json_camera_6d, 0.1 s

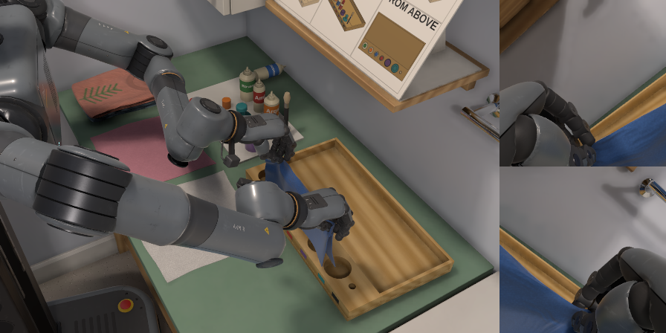R 150 114 1089, 28 59 75, 85 -52 9, 0, tips 18 47 120, 24 58 125, 6 57 124, -13 51 121. L 63 -20 1197, 29 57 77, -84 54 -9, 0, tips 19 -45 121, 25 -59 123, 6 -50 126, -13 -49 121. Camera 991, -1 -72 -69
{"right": {"position": [0.150, 0.114, 1.089], "rotation": [-0.448, -0.614, 0.650, 0.849, -0.520, 0.093], "gripper": 0.000, "thumb": [0.018, 0.047, 0.120], "index": [0.024, 0.058, 0.125], "middle": [0.006, 0.057, 0.124], "ring": [-0.013, 0.051, 0.121]}, "left": {"position": [0.063, -0.020, 1.197], "rotation": [0.465, 0.615, -0.637, -0.836, 0.542, -0.087], "gripper": 0.000, "thumb": [0.019, -0.045, 0.121], "index": [0.025, -0.059, 0.123], "middle": [0.006, -0.050, 0.126], "ring": [-0.013, -0.049, 0.121]}}

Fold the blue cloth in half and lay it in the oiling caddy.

{"right": {"position": [0.140, 0.121, 1.084], "rotation": [-0.447, -0.615, 0.650, 0.850, -0.517, 0.095], "gripper": 0.000, "thumb": [0.022, 0.071, 0.107], "index": [0.023, 0.035, 0.115], "middle": [0.006, 0.047, 0.120], "ring": [-0.013, 0.051, 0.121]}, "left": {"position": [0.052, -0.013, 1.192], "rotation": [0.465, 0.616, -0.636, -0.839, 0.536, -0.094], "gripper": 0.000, "thumb": [0.022, -0.072, 0.106], "index": [0.024, -0.044, 0.117], "middle": [0.006, -0.037, 0.118], "ring": [-0.013, -0.049, 0.121]}}
